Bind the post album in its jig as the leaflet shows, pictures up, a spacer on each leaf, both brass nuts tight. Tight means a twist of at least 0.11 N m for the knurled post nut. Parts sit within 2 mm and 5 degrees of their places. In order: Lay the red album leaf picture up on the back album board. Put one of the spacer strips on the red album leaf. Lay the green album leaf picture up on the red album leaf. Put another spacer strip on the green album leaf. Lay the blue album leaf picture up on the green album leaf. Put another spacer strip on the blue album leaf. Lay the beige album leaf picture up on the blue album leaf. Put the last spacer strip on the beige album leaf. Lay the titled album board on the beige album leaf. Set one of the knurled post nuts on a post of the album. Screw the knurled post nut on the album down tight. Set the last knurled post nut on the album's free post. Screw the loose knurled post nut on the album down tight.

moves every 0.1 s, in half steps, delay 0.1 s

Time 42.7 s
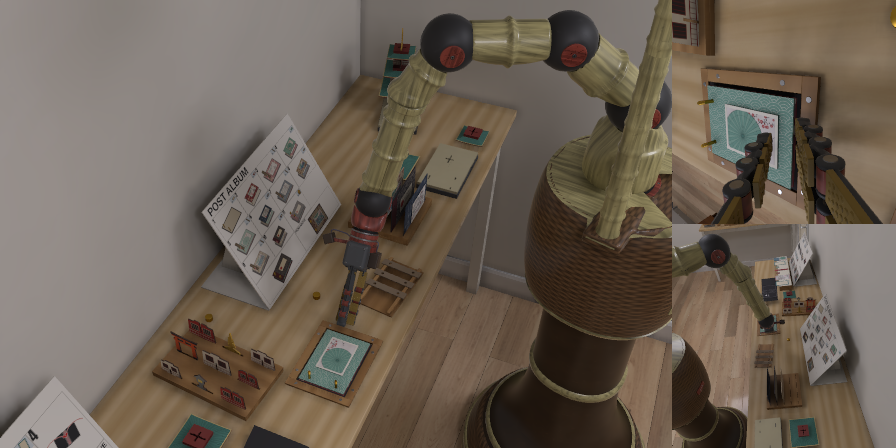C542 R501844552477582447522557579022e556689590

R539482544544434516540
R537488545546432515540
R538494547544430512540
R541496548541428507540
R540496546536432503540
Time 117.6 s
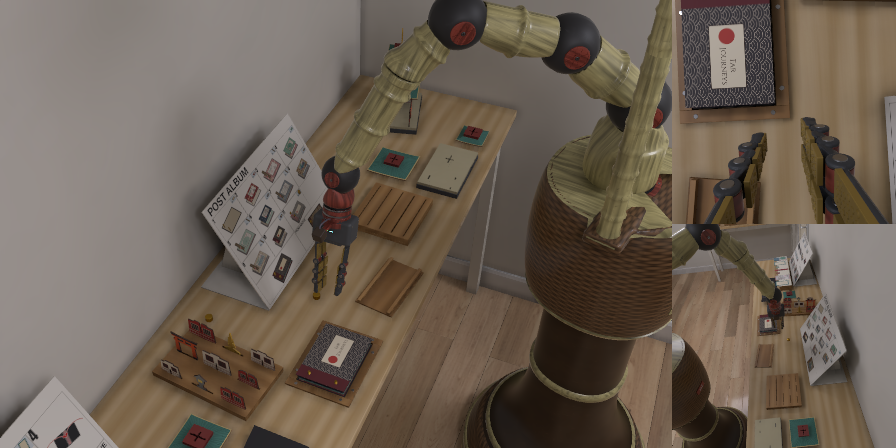C542 R492831564490597477406499534032e557677586

R490500527524422505503
R490502527523422503500
R489504529521424500500
R486512531520432498500
R483522535514444497500
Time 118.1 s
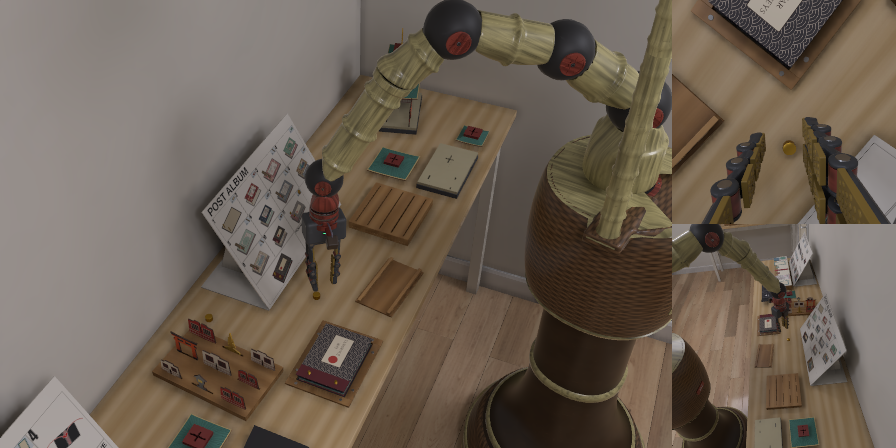C542 R488833571498600493407495465035e555681583

R485530534508466498500
R487530530
R494518517
hold
hold
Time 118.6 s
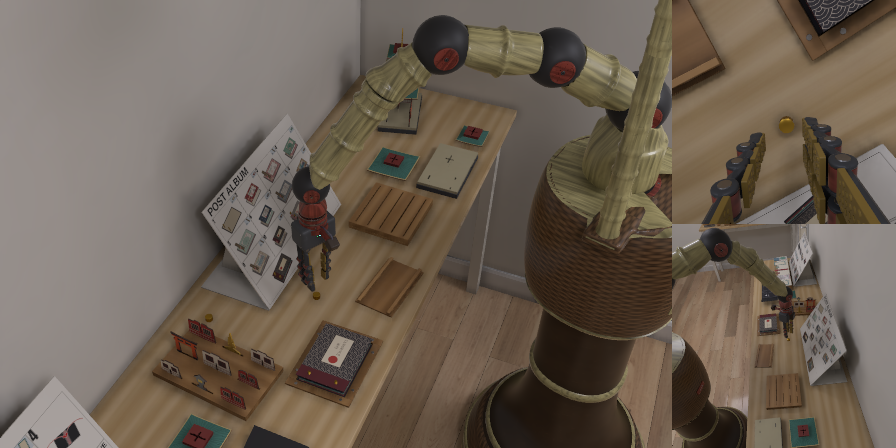C542 R483840579501600499419500441035e551689585

hold
hold
hold
hold
R501496502
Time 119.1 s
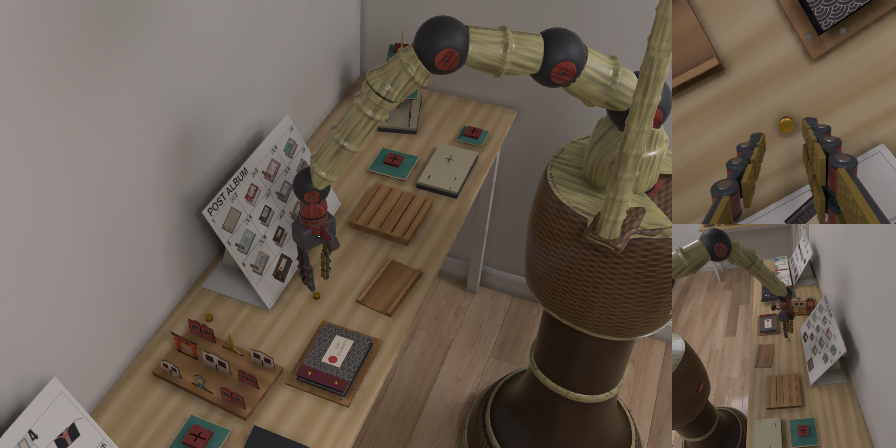C542 R484840579500600500419500441035e551689585

hold
hold
hold
R503518498500500500497
R502538496500500500495
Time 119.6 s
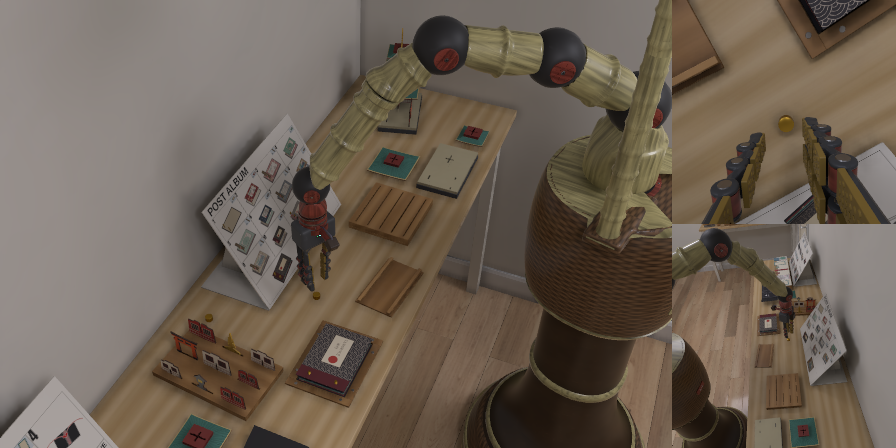C542 R483841579500600500419500441035e550690585

R502548496
R499540498501500502500
R502532499
R504522500
R504508500
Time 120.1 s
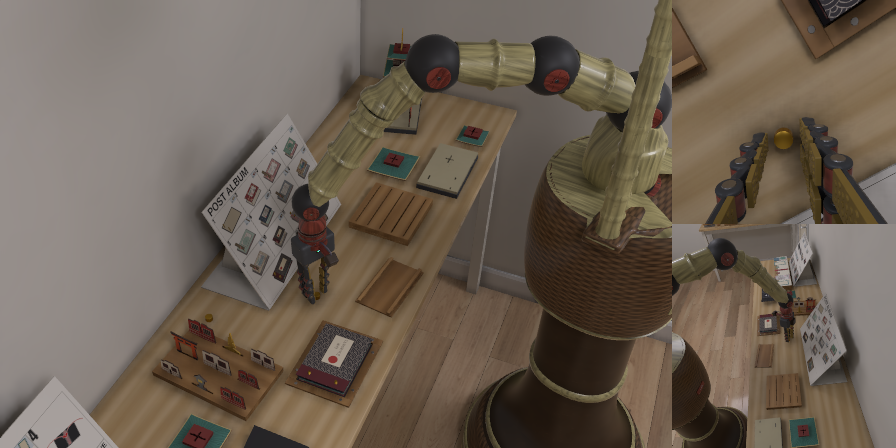C542 R483852578501600500419501441030e548699584

hold
hold
R503496501500500500470
hold
hold
hold
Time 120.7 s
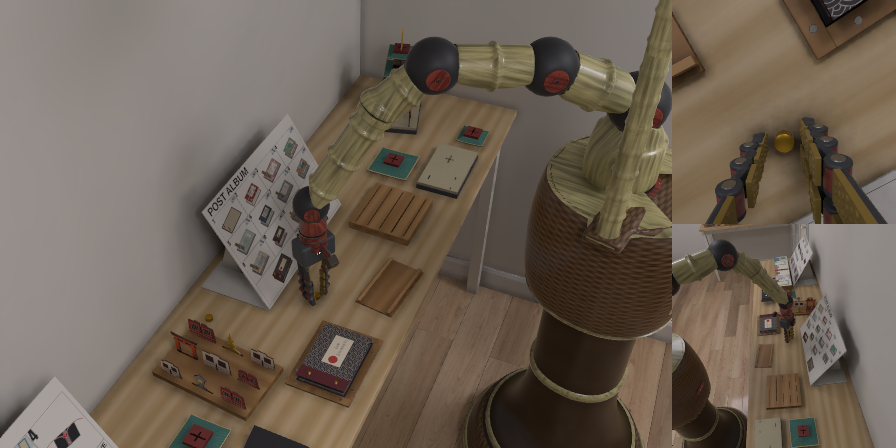C542 R483853578500600500419501441029e548700584

hold
hold
hold
hold
hold
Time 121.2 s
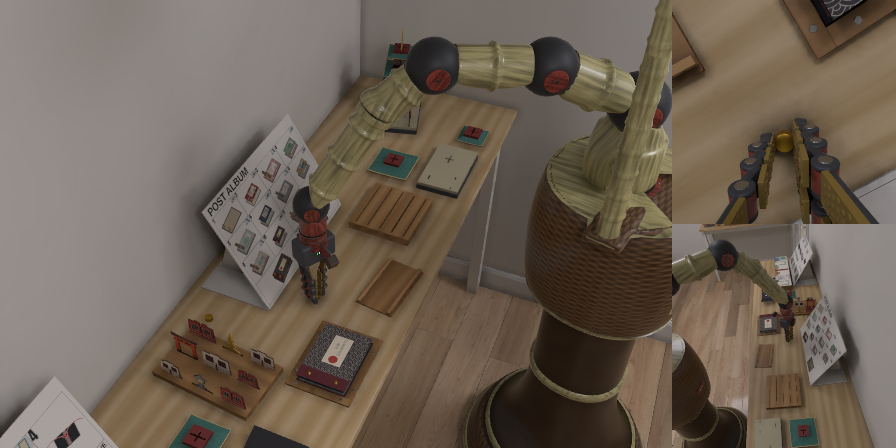C542 R483853578500600500419500441016e548700584

hold
hold
hold
R504494500
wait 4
R503474498500496500500
R505450493498490501500
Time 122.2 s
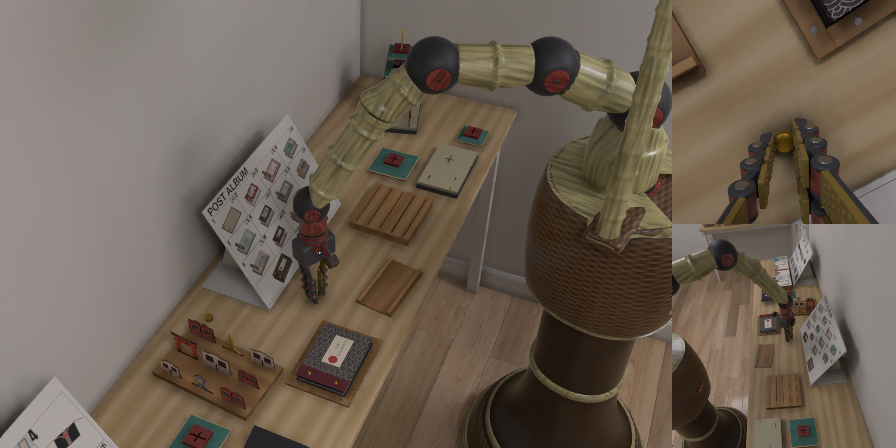C542 R483852578500600500419500441016e548700584

R507434475498468501500
R511438459500444500500
R512452445502426499500
R514468439500418500500
R516482438499416498500
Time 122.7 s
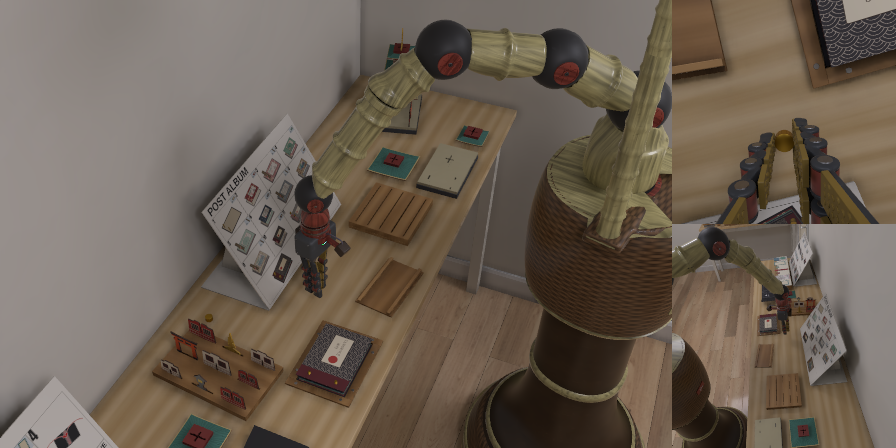C542 R485839570500600500446500416016e552689579

R515488441499416498500
R515492441500416500500
R516494438498414501500
R516494438497414499500
R516494438497416499500
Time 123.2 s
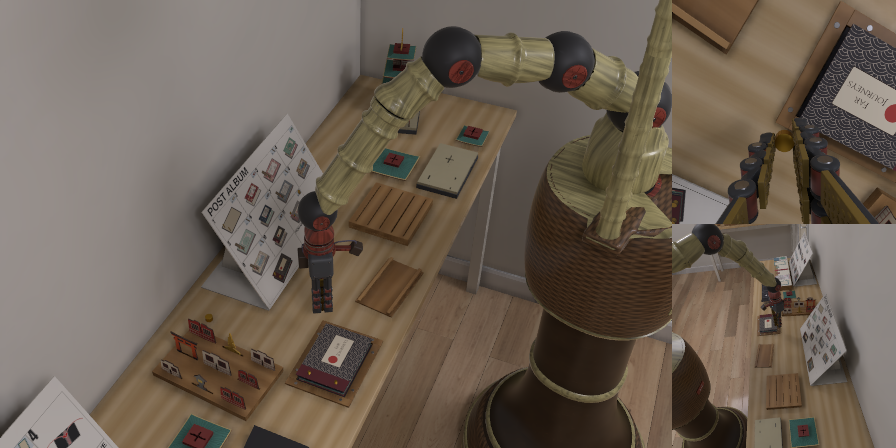C542 R488837554500600500519500402016e554687570

R516494438498416501500
R516494438498414501500
R516494438500414500500
R516496438500416500500
R515494437498416501500
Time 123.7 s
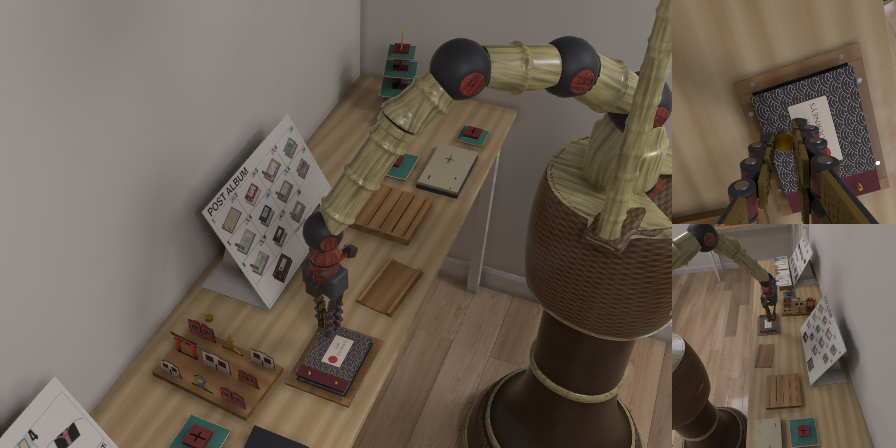C542 R491837538500600500583500444016e557688560

R515494437497414499500
R516496436498414501500
R517498433498416501500
R518502430498426501500
R516504431500438500500
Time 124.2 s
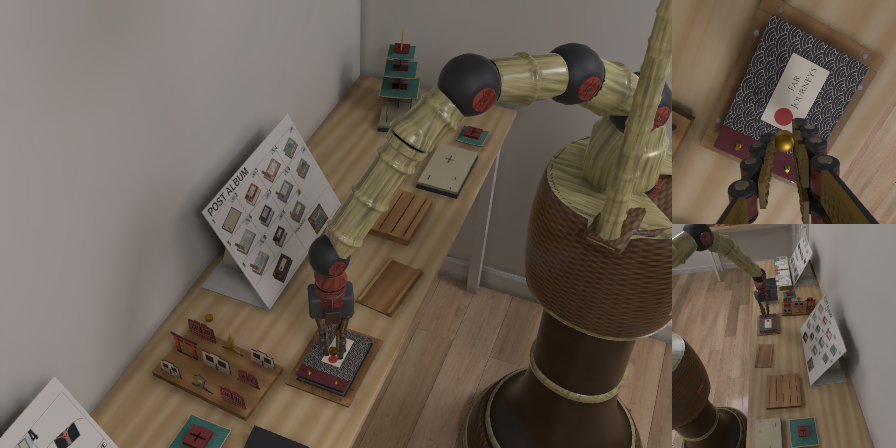C542 R495837520500600500599500517016e560690550

R514510439500462500500
R513512454
R509508476
R505502493498500501500
hold
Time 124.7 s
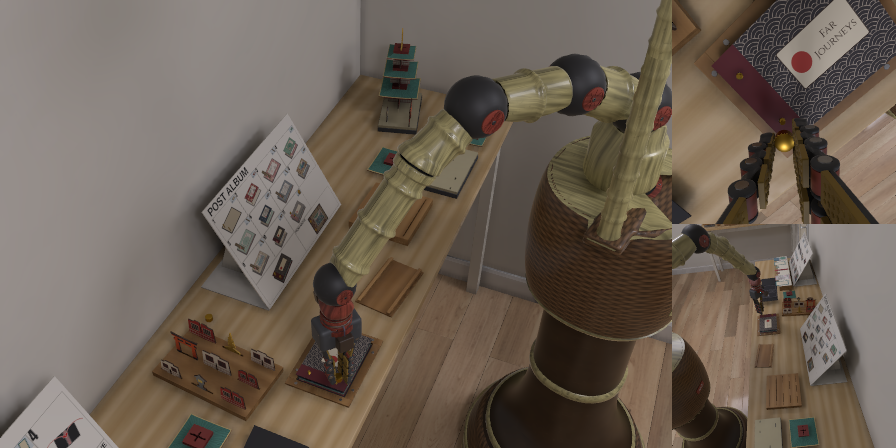C542 R497840507500600501589499545016e562695542

hold
hold
R502498503
R501502506
R499504507
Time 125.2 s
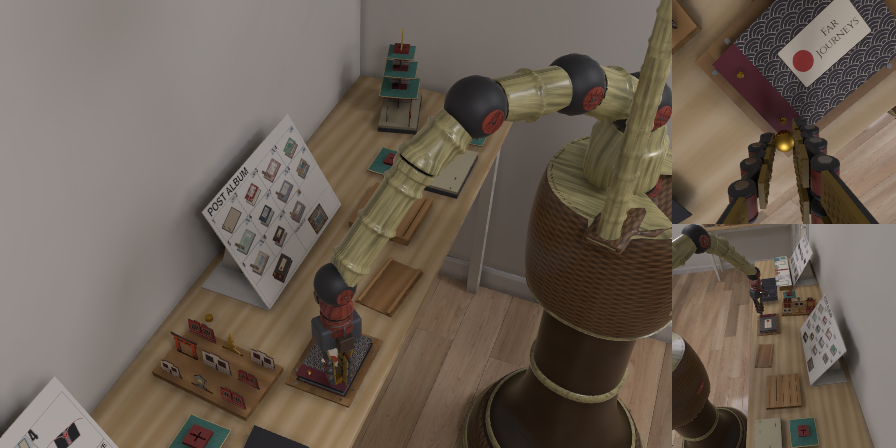C542 R497840507500600500589500545016e561695542

R498504508
R498504508
R500504509
R502504508
R501504506
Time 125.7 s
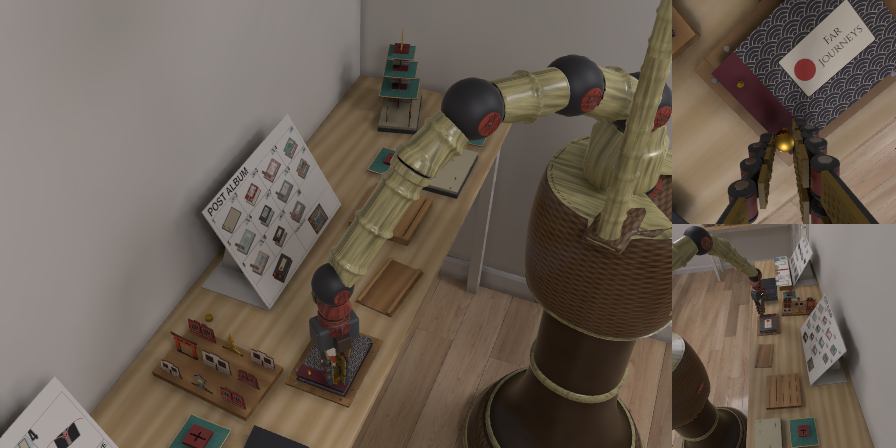C542 R496842509500600500589500545016e560697543

R501504502
R503502501
R503500501
R503498501
hold
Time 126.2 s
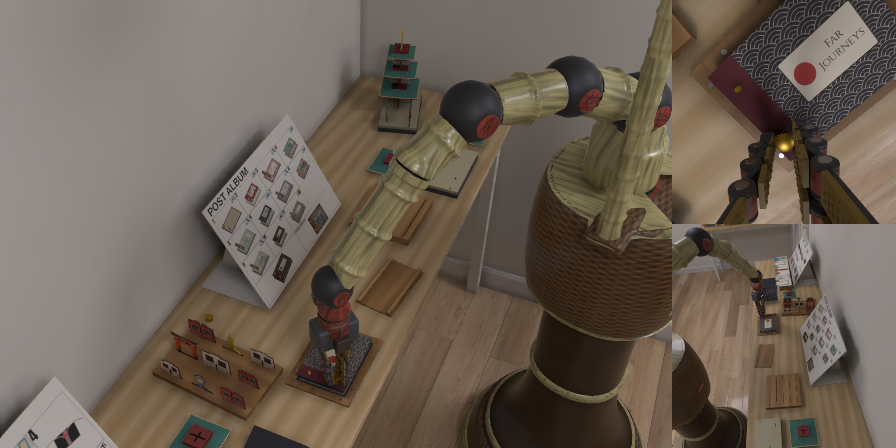C542 R496844509500600500589500545016e560698543

R504496500
hold
R503498501
hold
R503504501
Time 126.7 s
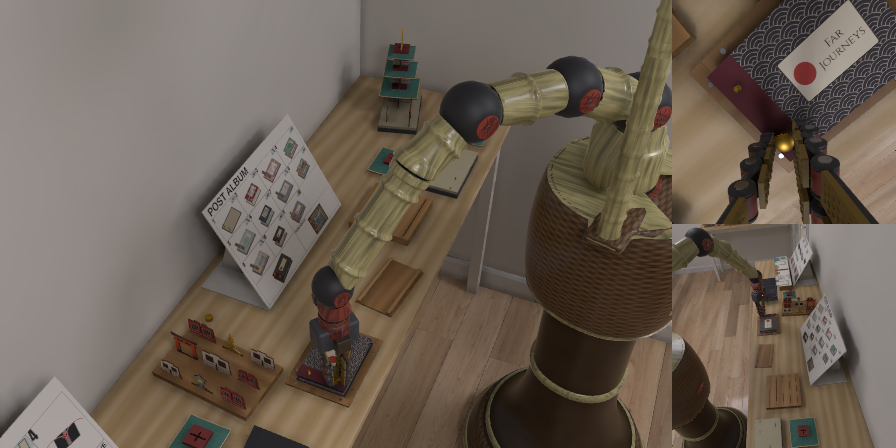C542 R496845509500600500589500545016e560698543

R503506501
R503506501
R503496501
hold
hold
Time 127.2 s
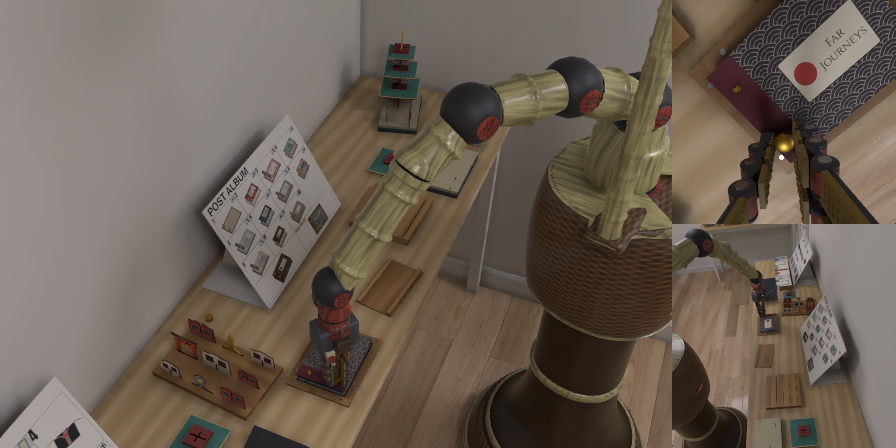C542 R496845509500600500589500545016e560699543

hold
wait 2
R503496501500544500500
R503496501500590500500
R503496501500610500500
R504496500502610499500
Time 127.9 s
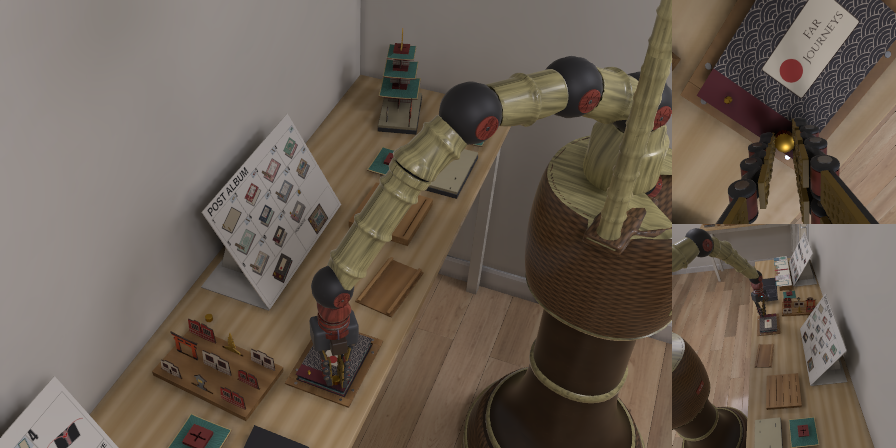C542 R496845509500600500599500516016e560699543

R504496500502610499500
R504496500500612500500
R504496500500612500500
R504496500500612500500
R504496500500612500500
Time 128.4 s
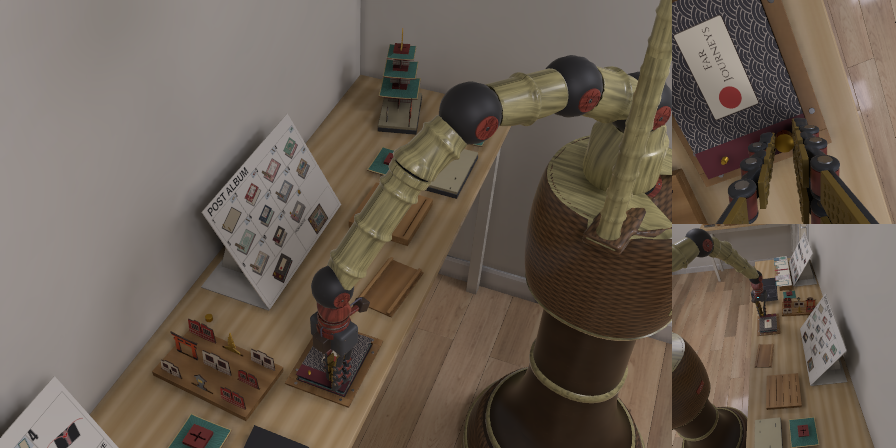C542 R496845509500600500567500425016e560699543

R504496500500612500500
R503496498500610500500
R503496498500610500500
R503496498500612500500
R503496498501612502500
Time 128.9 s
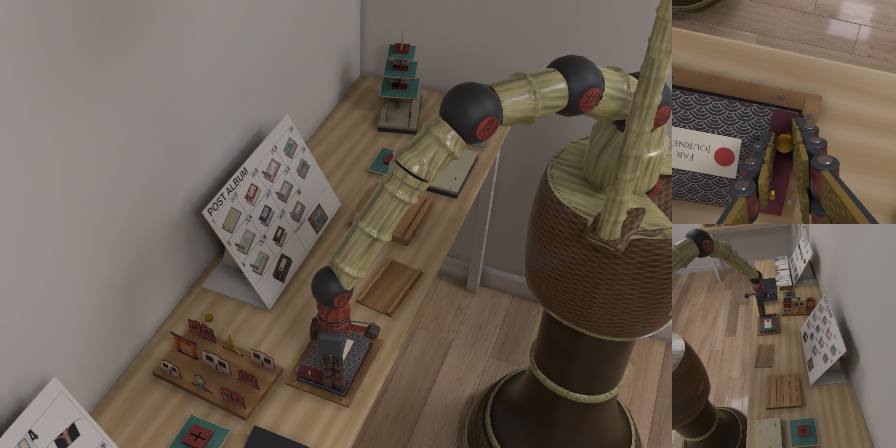C542 R496845509500600500473500404016e560699544

R503496498501612502500
R503496498500612500500
R503496498498612501500
R502496499500610500500
R501496497500610500500
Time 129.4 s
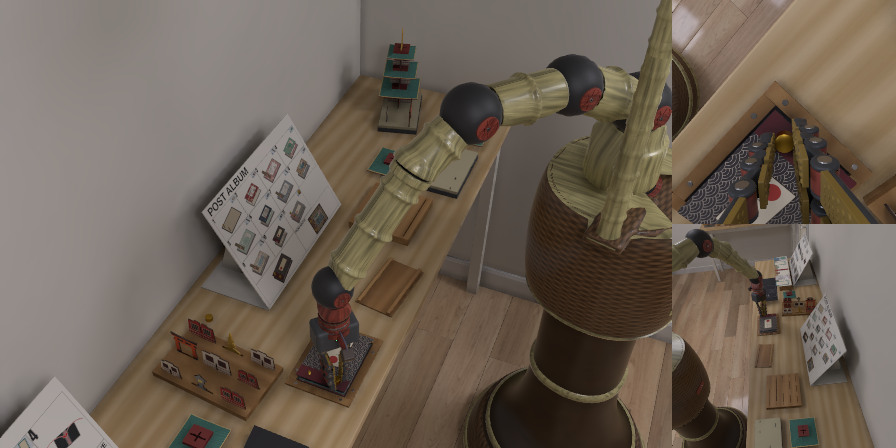C542 R496845509500600500404500472016e560699544

R501496497501612502510
R502496499501612502500
R502496499501604502500
R502496499499566503500
R502496499499526503500
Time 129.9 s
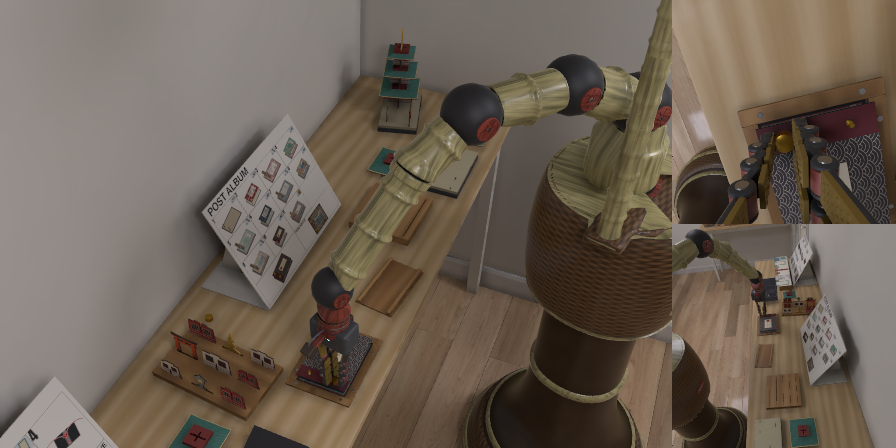C542 R496845509501600501423500564016e560700543

hold
R503496501500500500500
R503496501
hold
hold
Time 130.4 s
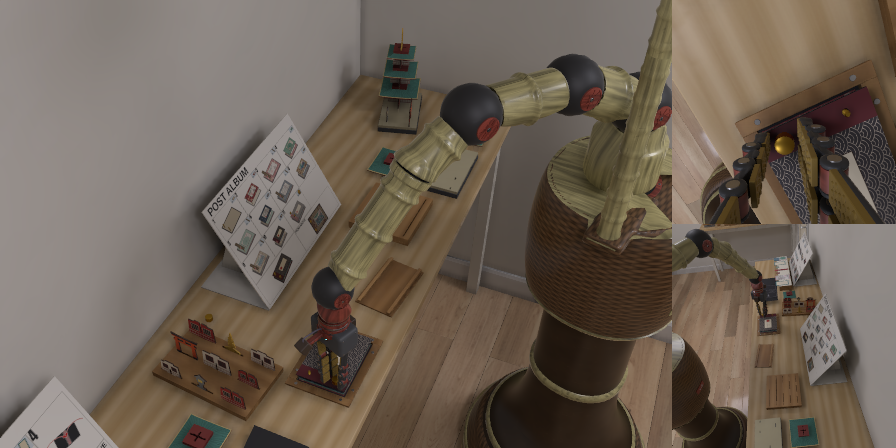C542 R496845509500600500431500573026e560699543

hold
R503496501500454500500
R503496501500408500500
R503496501500388500500
R503496501500388500500
R503496501497386499500
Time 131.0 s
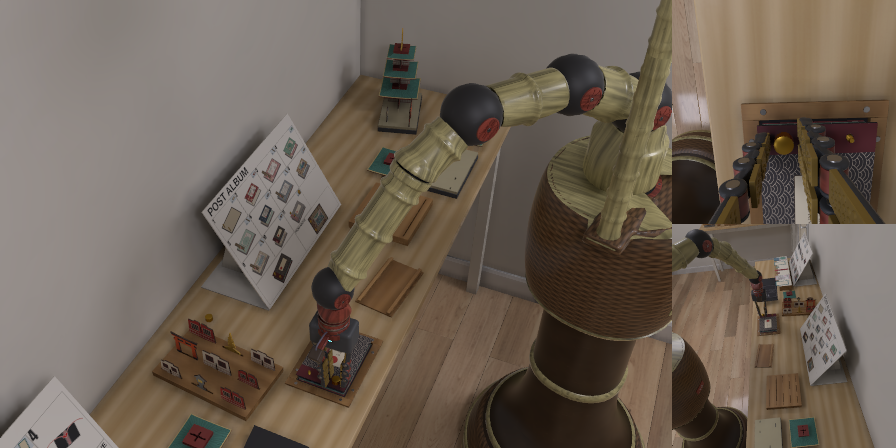C542 R496845509500600500404500529026e560700543

R503496501497386499500
R503494501500386500500
R503494501500386500500
R504496500500386500500
R503496501500388500500
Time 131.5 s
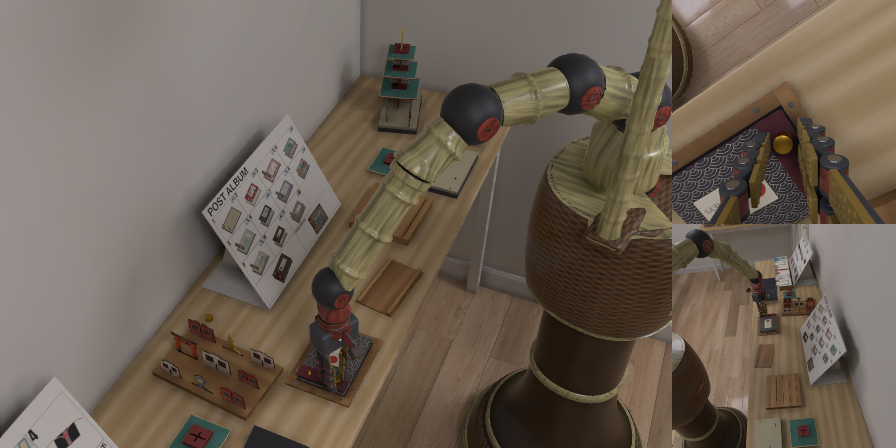C542 R496845509500600500433500426026e560700544

R503496501500388500500
R503496501497386499500
R504496502499386498500
R503496501500386500500
R503496501500386500500
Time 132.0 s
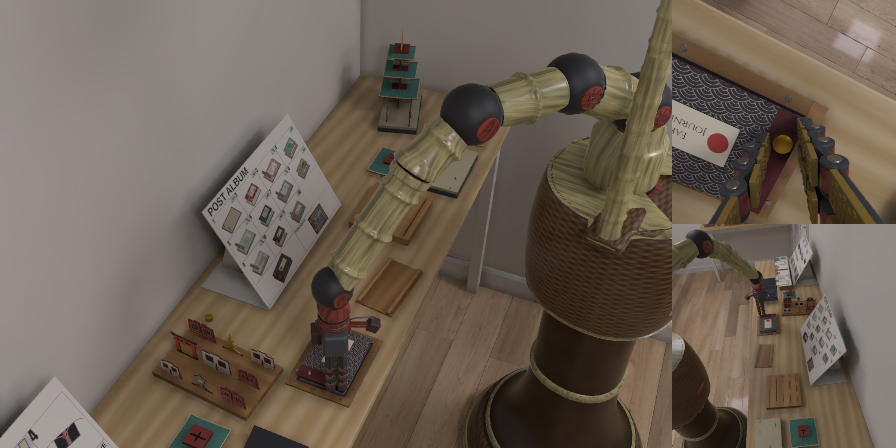C542 R496845509500600500528500404026e560700544

R504496500498386501500
R503496501498388501500
R503496501500388500500
R503496501500386500500
R503496501500386500500
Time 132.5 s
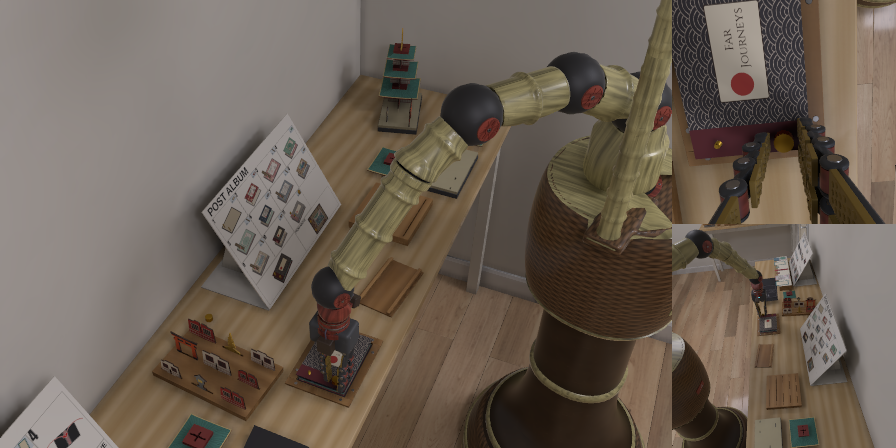C542 R496845509500600500594500465026e561700544

R503496501500386500500
R503494501498386501500
R503494501497386499500
R503496501500388500500
R503498501500388500500
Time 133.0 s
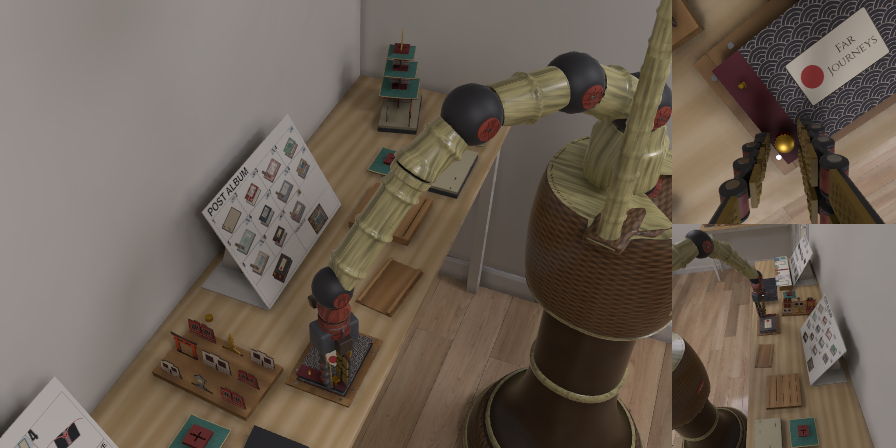C542 R496845509500600500578500562026e561700544

R504496500500386500483
R503494501498386501500
R503496501498394501500
R503496501500432500500
R504496500500474500500
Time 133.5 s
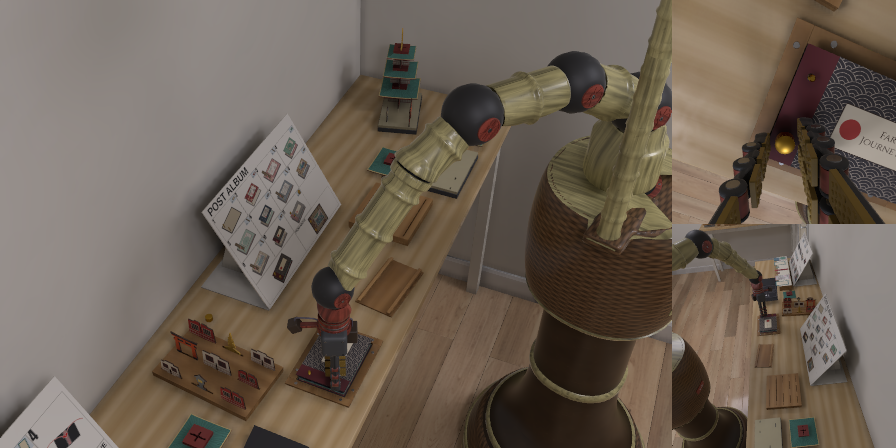C542 R496845509500600500490500599025e561700544

hold
hold
hold
Re484510493
Re484510493
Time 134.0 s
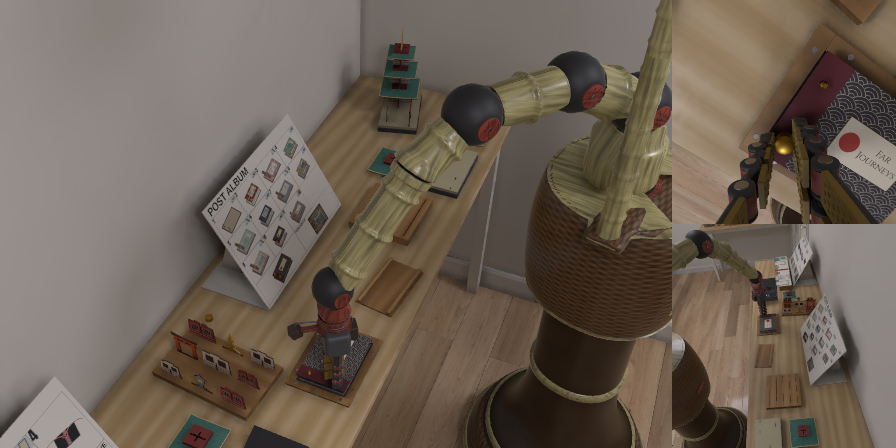C542 R496845509500600500478500598016e561700544

hold
hold
R503496501500546500500
R503496501500590500500
R503496501500612500500
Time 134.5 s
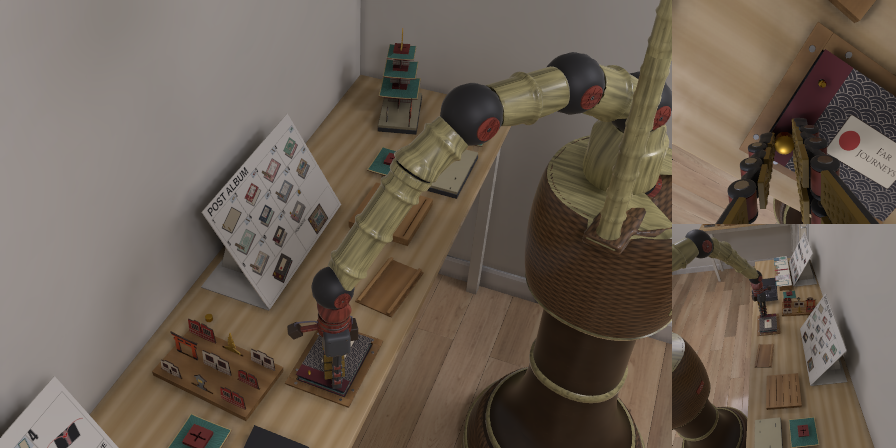C542 R496845509500600500489500599016e561700544

R504496500502614499500
R504496500502614499500
R504496500500612500500
R504496500500612500500
R503496498500614500500
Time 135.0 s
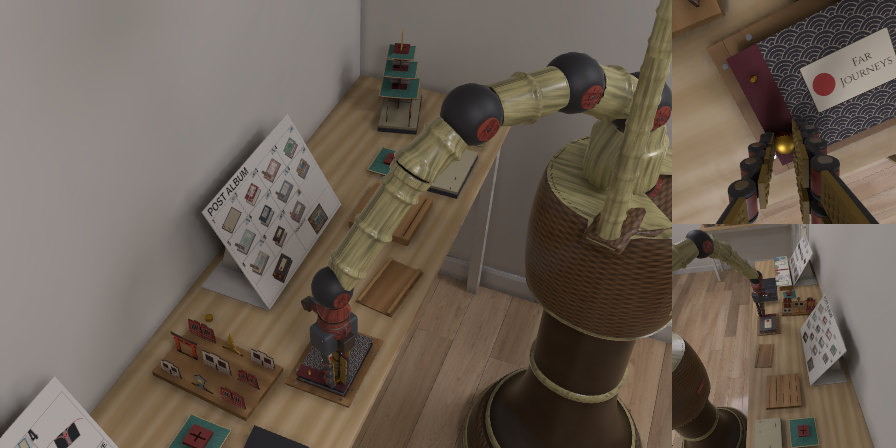C542 R496845509500600500579500561016e561700544

R503496498502614499500
R503496498500614500500
R503496498500614500500
R503496498500614500500
R503496498500614500500
